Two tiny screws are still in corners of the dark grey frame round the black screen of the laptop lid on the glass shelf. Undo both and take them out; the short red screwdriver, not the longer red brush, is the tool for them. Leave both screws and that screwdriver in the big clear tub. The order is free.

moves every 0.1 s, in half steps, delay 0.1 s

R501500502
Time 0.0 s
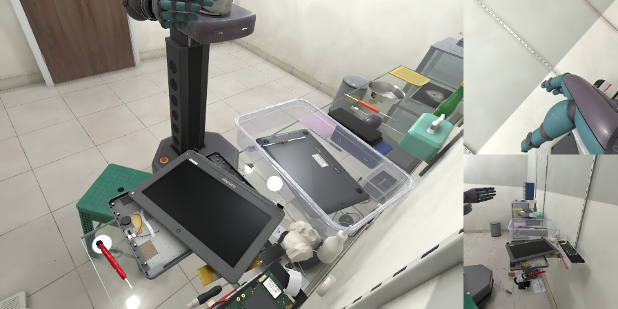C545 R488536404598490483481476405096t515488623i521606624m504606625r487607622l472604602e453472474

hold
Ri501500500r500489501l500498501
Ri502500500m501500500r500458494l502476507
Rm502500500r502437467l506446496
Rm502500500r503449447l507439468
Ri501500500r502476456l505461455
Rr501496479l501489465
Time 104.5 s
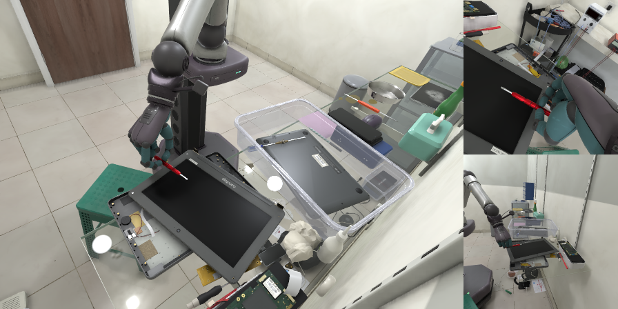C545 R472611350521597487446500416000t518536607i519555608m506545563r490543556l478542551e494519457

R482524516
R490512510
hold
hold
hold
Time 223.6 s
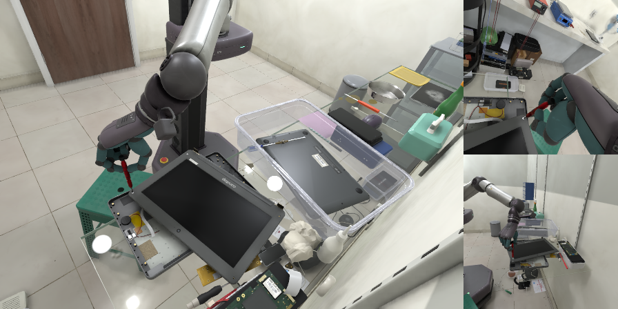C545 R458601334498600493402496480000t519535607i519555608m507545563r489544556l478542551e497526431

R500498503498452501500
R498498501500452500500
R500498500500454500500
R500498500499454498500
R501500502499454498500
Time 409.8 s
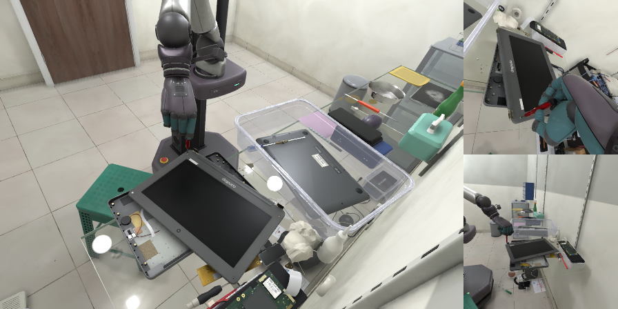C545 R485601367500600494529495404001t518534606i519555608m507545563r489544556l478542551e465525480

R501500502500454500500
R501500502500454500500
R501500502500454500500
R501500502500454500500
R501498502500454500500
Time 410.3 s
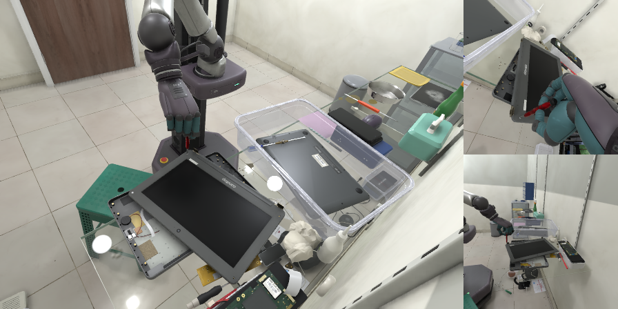C545 R485601367502600495557495418001t517534606i519555608m507545563r489544556l478542551e453531476

R501498502500454500500
R501498502500454500500
R501500502500454500500
R501500502500454500500t501505498i501495497
R501500502500456500500
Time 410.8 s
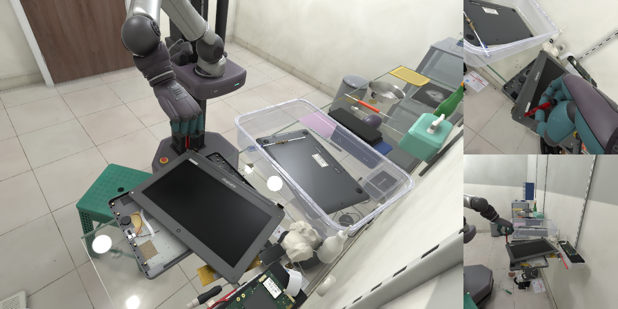C545 R485601367503600495580495441001t517534606i519555608m507545563r489544556l478542551e445540470

R502500503500456500500i501496498
R502500503500454500500r500499500
R502500503500454500500i501495497
R502500503500454500500
R502500503500454500500e500546452
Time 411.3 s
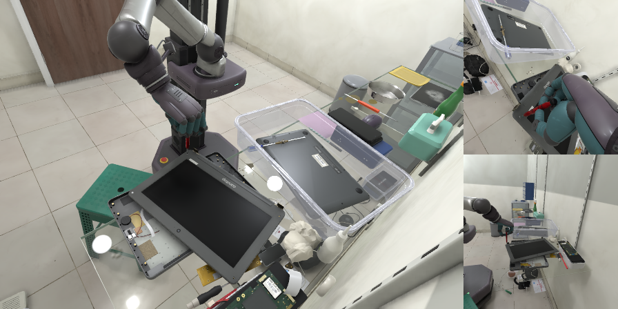C545 R486601367505600497595495469001t518534606i519555608m507545563r490543556l478542551e442548462

R502500503502454499500
R502500503500454500500
R502500503501454502500
R501500504501454502500
R501500504501456502500
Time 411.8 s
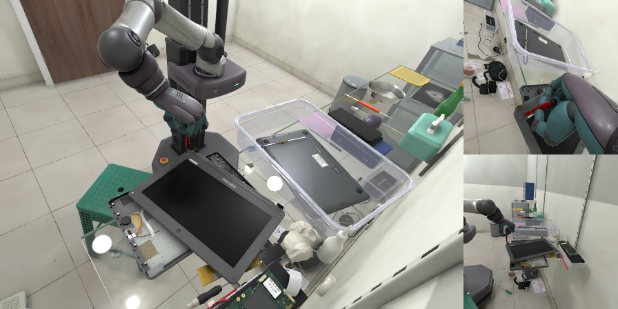C545 R486601368505600498600495501001t518534606i519555608m507545563r490543556l478542551e444556453

R501500504500456500500
R501500504500454500500
R504500505500456500500
R502500503500468500500
hold
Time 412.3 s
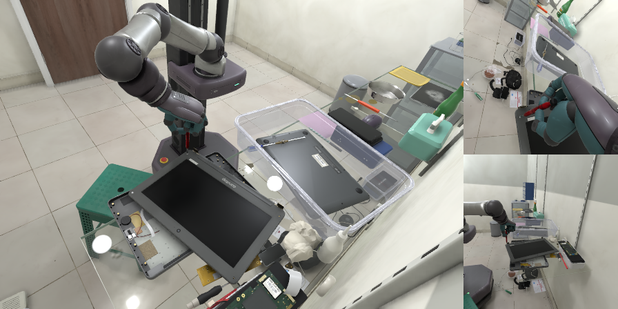C545 R486601368506600500595494531001t518534606i519555607m507545563r490543556l478542551e451563443

hold
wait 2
R500496503
R500494503
R500492503
R500490503500506500500
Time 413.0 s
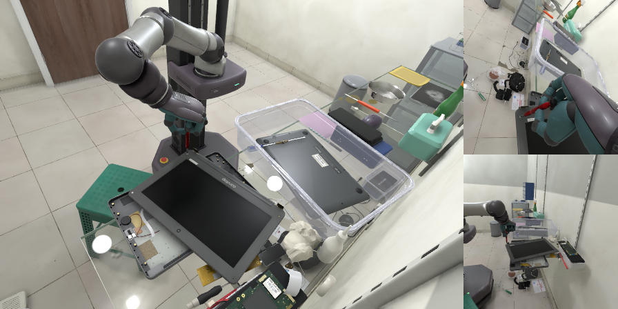C545 R486601368506600501593494536001t518534606i519555608m507545563r490543556l478542551e453565441

R497490502500532500500
R494494502500562500500
R491494502498586501500
R494496502498598501500e435426606
R497496502499602498500
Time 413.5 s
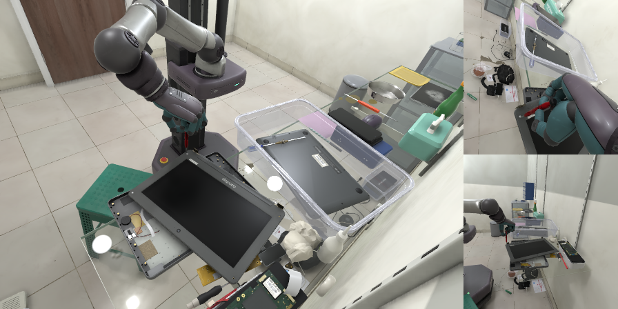C545 R485600368505600499600495504001t518534606i519555608m507545563r490543556l478542551e447559448

R497498502499602498500
R497498502499602498500
R497498502497604500500
R497498502497604500500
R495498504497604500500
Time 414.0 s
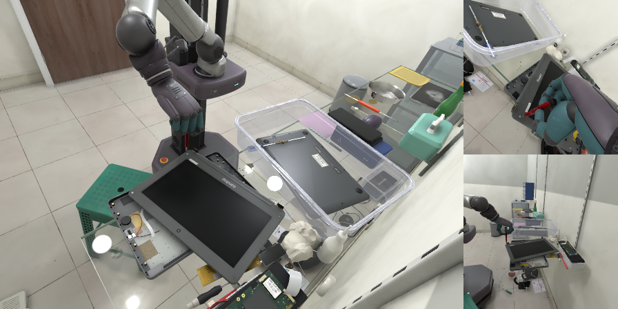C545 R485600368503600496579496438001t518534606i519555608m507545563r490543556l478542551e443542468

R495498504497602500500
R496498505497602500500
R499498506497600500500
R499496506497602500500
R499494506498602501500
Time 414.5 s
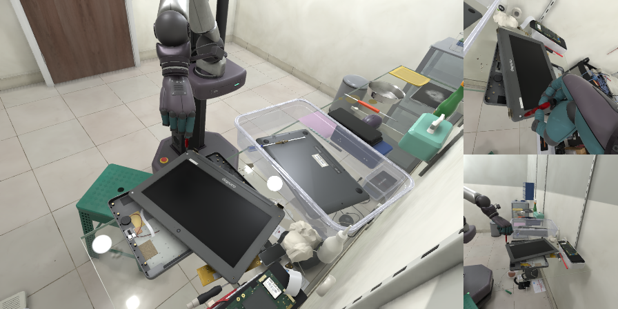C545 R484601368500600495519495402001t518534606i519555608m507545563r490543556l478542551e464525480

R498492504498602501500
R500492503498602501500e586496487
R500494503498602501500e566506471
R500496503497604502500
R498496501500604503500
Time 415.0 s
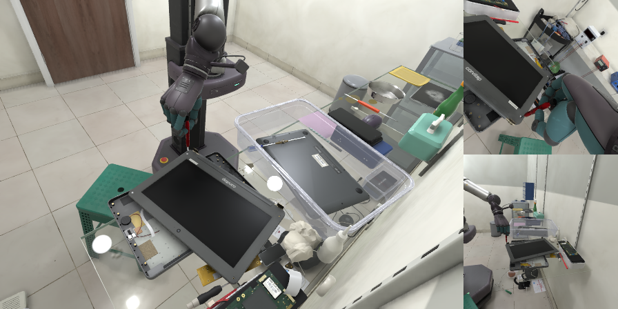C545 R484600369498600496451496413001t518534606i519555608m507545563r490543556l478542551e485521481

R500498503500604503500
R501498504501602502500
R502498506501602502500
R504498505501602502500
R504500505501604502500
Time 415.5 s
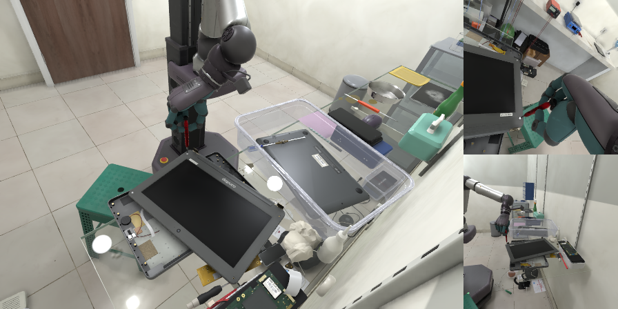C545 R483600369495600498406495466001t518534606i519555608m507545563r490543556l478542551e495527469

R504500505501602502500e528576402
R505502504503602500500
R504502505503596500500
R502502503503570500500
R501504504502540499500
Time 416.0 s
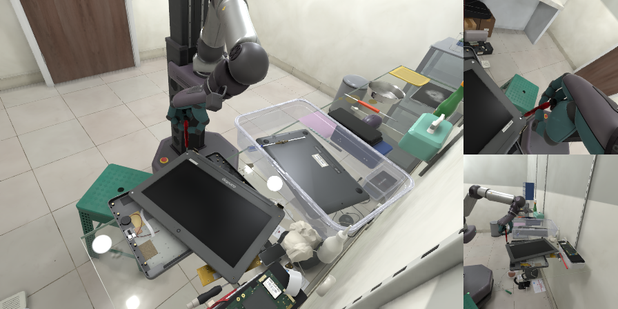C545 R484600370495600502406495535001t518534606i519555608m507545563r490543556l478542551e501541450

hold
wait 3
R501498502
hold
hold
hold
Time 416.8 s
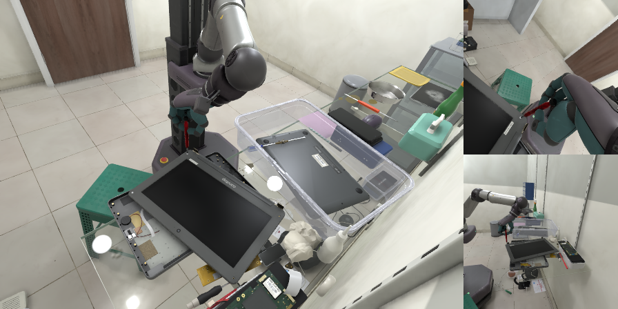C545 R484600370496600504411495545001t518534606i519555608m507545563r490543556l478542551e501547446

hold
R498500501
hold
R498502501
R500502503
R500502503
hold
R500500503
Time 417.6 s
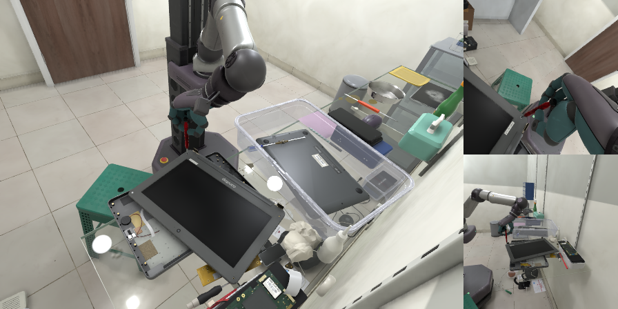C545 R484601370496600503411495545001t518534606i519555608m507545563r490543556l478542551e501547446

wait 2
R500500503500486500500
R498500501500472500500
R498500501500460500500
R498498501500456500500
R498498501498454501500
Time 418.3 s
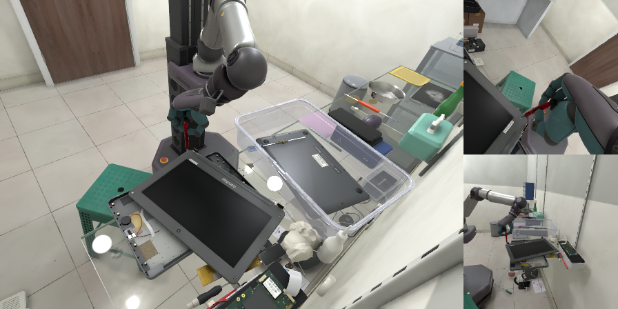C545 R484601370496600503406495535001t518534606i519555608m507545563r490543556l478542551e502543449

R498498501498454501500
R498500501498454501500
R498500501500454500500
R498500501500454500500
R498498501500454500500e481468537
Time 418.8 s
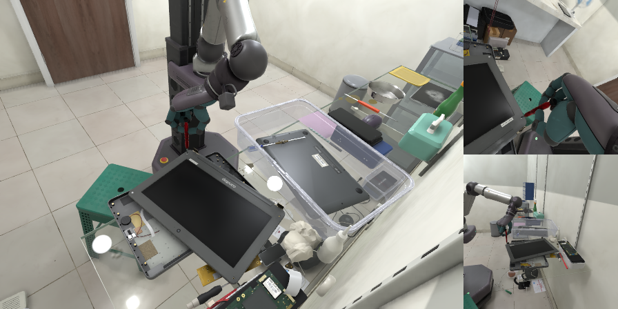C545 R484601370495600501400495503001t518534606i519555607m507545563r490543556l478542551e501536457

R498498501500454500500
R497498500500454500500
R500500500500454500500
R500498500498454501500
R500498500498454501500
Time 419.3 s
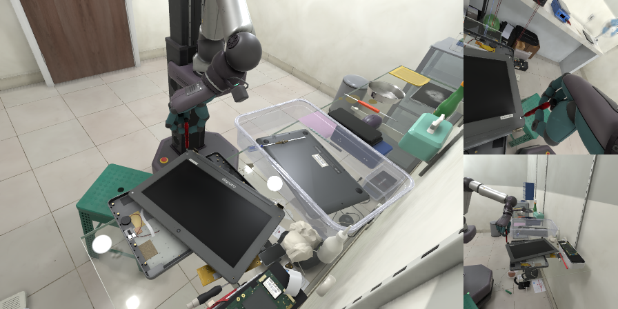C545 R484601369494600500404495471001t518534606i519555608m507545563r490543556l478542551e497530465

R498500501500454500500
R498500501500454500500
R497498500500454500500
R500498500500454500500
R500498500500454500500
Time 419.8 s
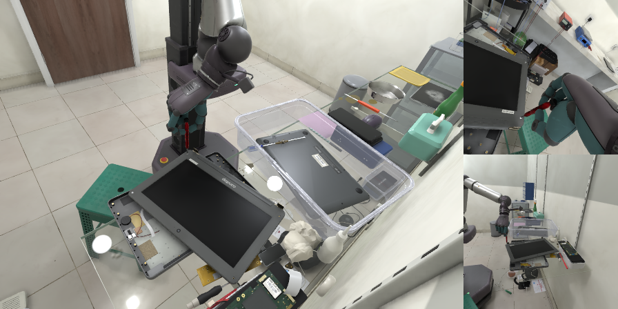C545 R483601369494600498418494443001t518534606i519555608m507545563r490543556l478542551e493525472

R500500500500456500500
R498498501499456498500
R500498500499454498500
R497498500499454498500
R500498500498454501500
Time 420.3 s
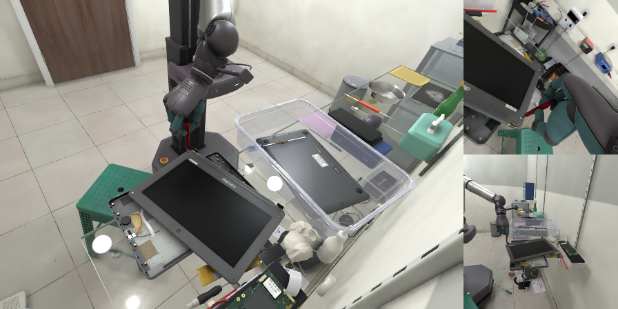C545 R484601368496600497440495420001t518534606i519555608m507545563r490543556l478542551e489523477

R498500501498456501500
R500500500500454500500
R500500500500454500500
R500500500500454500500e455500507
R500500500500454500500i501496498
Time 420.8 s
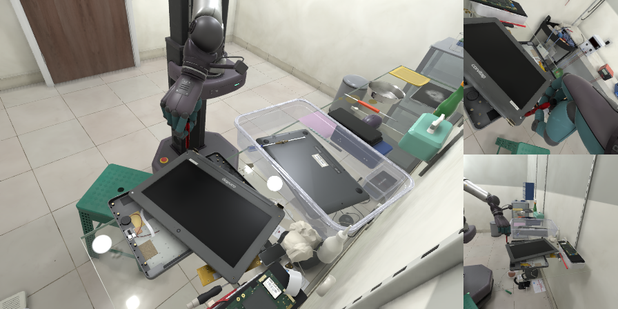C545 R484601368497600495469495405001t518534606i519555608m507545563r490543556l478542551e484521481

R498500501500454500500
R498500501499454498500
R500500500499454498500
R500500500499454498500
R500500500500454500500
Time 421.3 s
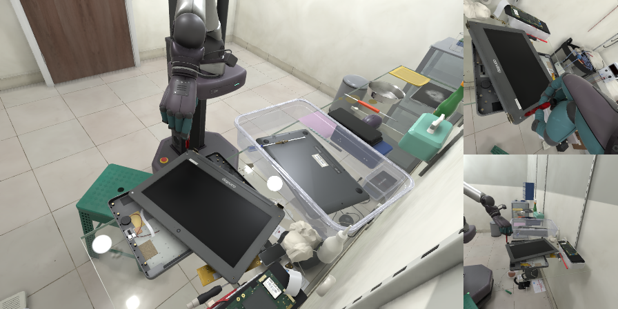C545 R484601368498600494500494400001t518535606i519555608m507545563r490543556l478542551e474522481

R500500500500454500500
R501500502500454500500
R501500502500454500500
R501498502500454500500
R501500502500454500500
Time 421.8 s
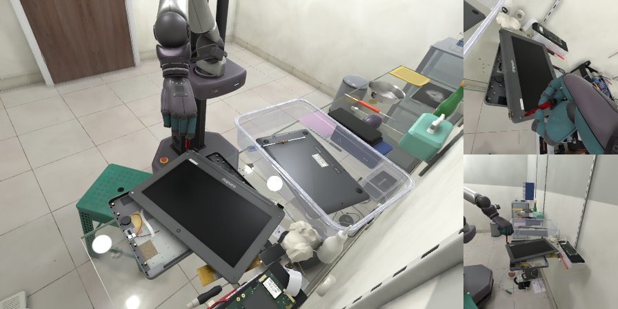C545 R484601367500600494532495405001t518535606i519555608m507545563r490543556l478542551e462526479

R500500500500454500500
R501498502499454498500
R501498502500454500500
R501500502500454500500
R501500502500454500500
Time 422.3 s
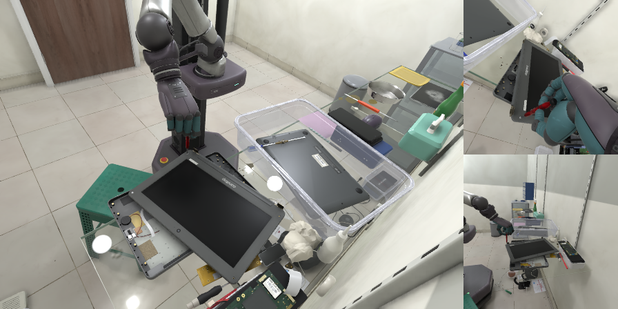C545 R485601367502600495560494420001t518535606i519555608m507545563r490543556l478542551e450533475

R501500502500454500500
R501500502500454500500
R502500503500454500500
R502500503502454499500
R502500503502456499500
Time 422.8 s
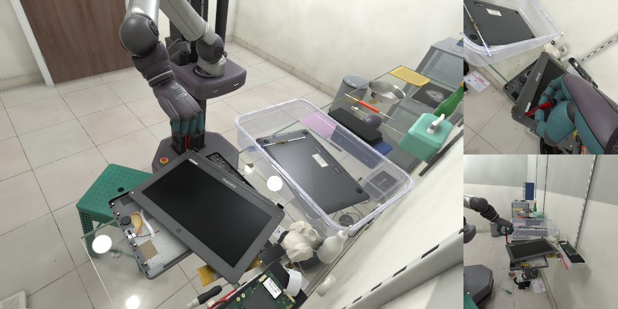C545 R485601367503600495582495444001t518535606i519555608m507545563r490543556l478542551e443541469

R502500503500456500500
R502500503500454500500
R502500503500454500500
R502500503500454500500
R502500503500454500500
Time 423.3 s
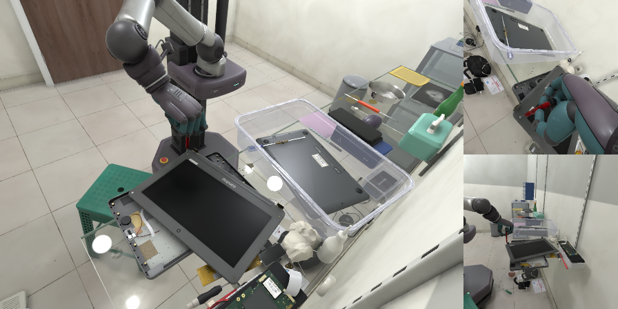C545 R486601368505600497596494472001t518535606i519555608m507545563r490543556l478542551e441550460

R502500503500454500500
R502500503500454500500
R502500503501454502500
R501500504501456502500
R501500504501456502500
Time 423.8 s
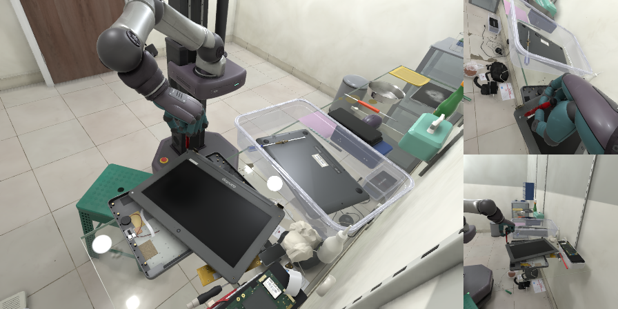C545 R486601368506600499600494504001t518535606i519555608m507545563r490543556l478542551e445557451

R501500504500456500500
R501500504500456500500
R502500503500468500500
hold
hold
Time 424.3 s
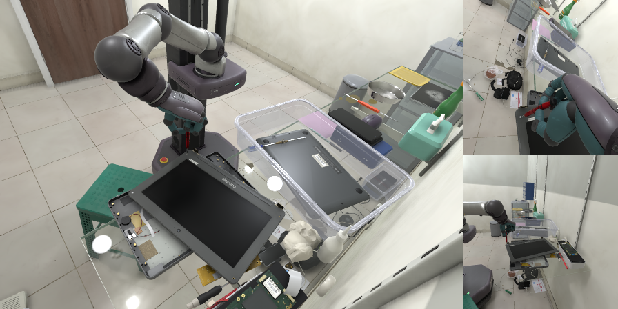C545 R486601368506600500594494533001t518535606i519555608m507545563r490543556l478542551e452564442

hold
hold
R500498503
R500494503
R500492503
R500490503500506500500t501506498
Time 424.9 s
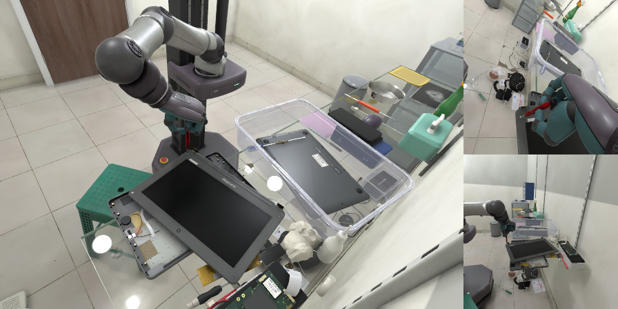C545 R486601368506600501593494536001t518535606i519555608m507545563r490543556l478542551e453564441

R498490504498532501500e462480532
R494494502497562500500e434456569
R492494503497586500500
R494496502497598500500
R498496501499602498500
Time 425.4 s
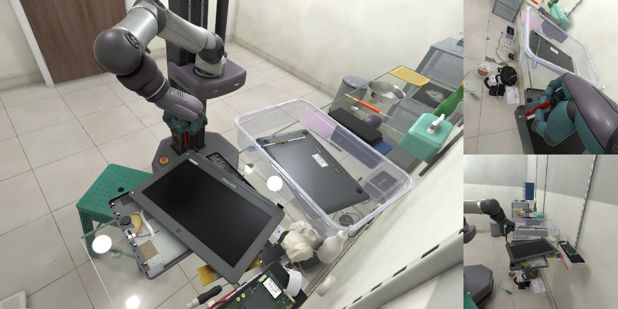C545 R485600368505600499599495511000t518535607i519555608m507545563r490543556l478542551e446559449

R498498501499604498500
R497498502499604498500
R497498502497604500500
R497498502497602500500
R497498502497602500500
